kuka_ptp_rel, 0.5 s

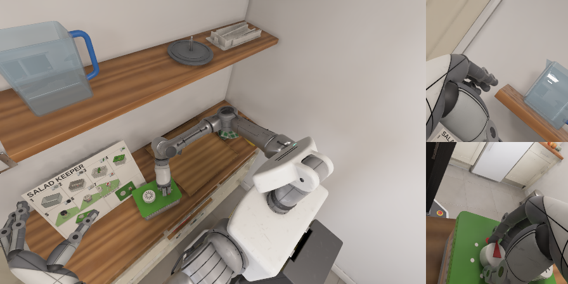R joints 71 24 -76 98 106 -67 -68, 467 90 123, 1 3 -100, -82 57 1, 29, tips 15 28 134, 26 72 135, 7 73 135, -11 46 60. L joints 8 57 76 136 -98 86 -93, 361 411 635, 77 -63 -15, -64 -73 -24, 104, tips 9 10 133, 25 -112 135, 6 -113 135, -11 -113 131. Torso joints 885. Base. Camera 91 331 1083, 35 -52 -78, -70 -70 15

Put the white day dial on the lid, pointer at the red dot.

R: PTP_REL {A1 -0.17, A2 -0.22, A3 -0.13, A4 -0.27, A5 -0.17, A6 0.08, A7 -0.13}
R: GRIP(14.8)
R: SET_thumb({thumb_x 2.0, thumb_y -12.8, thumb_z 3.0})
R: SET_index({index_x 1.0, index_y 6.6, index_z 2.5})
R: SET_middle({middle_x -0.8, middle_y 6.1, middle_z 2.0})
L: PTP_REL {A1 0.00, A2 -0.05, A3 -0.04, A4 -0.06, A5 -0.03, A6 -0.03, A7 -0.09}
